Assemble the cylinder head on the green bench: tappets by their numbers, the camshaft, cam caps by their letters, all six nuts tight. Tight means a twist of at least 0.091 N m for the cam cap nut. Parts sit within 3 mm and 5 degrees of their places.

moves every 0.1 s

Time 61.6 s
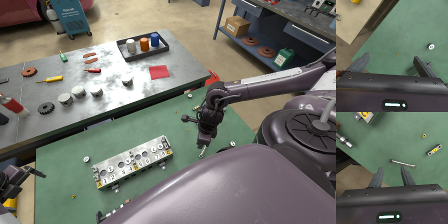C554 R539662326500600500524500597043e599553318 L376654271500600500540500592110e445622220 E464554

R550514512501510500500
R550514511500510500500e521494468
R549514511500510500500e516496474
R548514512501510500500e511496479
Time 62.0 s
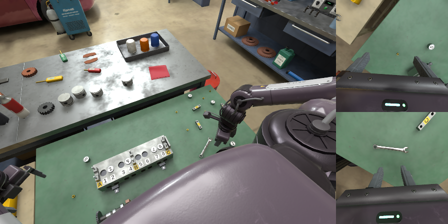C554 R558668331500600500538500593043e609550304 L376654271500600500540500592110e445622220 E464554

R550515511500510500500e507495485
R549515512500510500500e505497489
R545518511500509500500
R538523509501507500500e493500513
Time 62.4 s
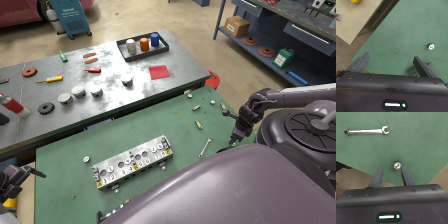C554 R582678338499600500552501585043e611549300 L376655271500600500540500592110e445622221 E464554

R526525505501505499500e489501521
R512521502e489504523
R502514500e492504517
Re496503508
